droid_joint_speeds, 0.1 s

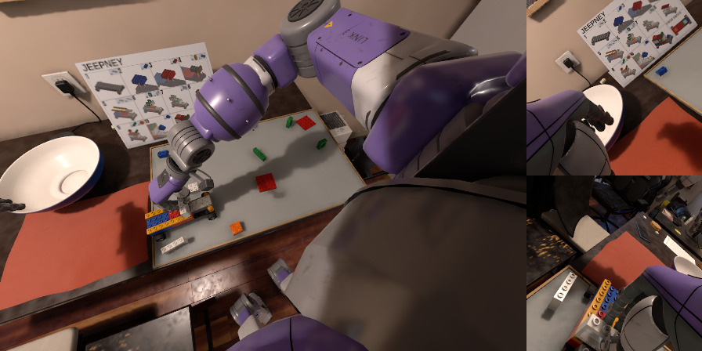R joints 105 32 -116 111 57 -30 21, 403 20 115, 3 0 -100, 29 96 0, 10, tips 15 34 124, 24 60 125, 6 60 125, -10 42 56. L joints 97 73 -84 102 86 -46 -2, 515 309 222, 0 0 -100, -87 50 0, 96, tips 15 12 123, 21 -106 124, 4 -106 125, -13 -107 122. Torso joints 465. Base. Head -41 61. Camera 120 -43 585, 37 -32 -87, -66 -75 0

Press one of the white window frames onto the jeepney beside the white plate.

[0.00, 0.00, 0.00, -0.01, 0.01, 0.01, -0.01, 1.00, 0.000, 0.000, 0.000, 0.000, 0.000, 0.000, 0.000, 0.000, 0.000, 0.000, 0.000, 0.000, 0.00, 0.00, 0.00, 0.00, 0.00, 0.00, 0.00, 0.00, 0.000, 0.000, 0.000, 0.000, 0.000, 0.000, 0.000, 0.000, 0.000, 0.000, 0.000, 0.000, 0.000, 0.000, 0.000, 0.00, 0.00, 0.00]
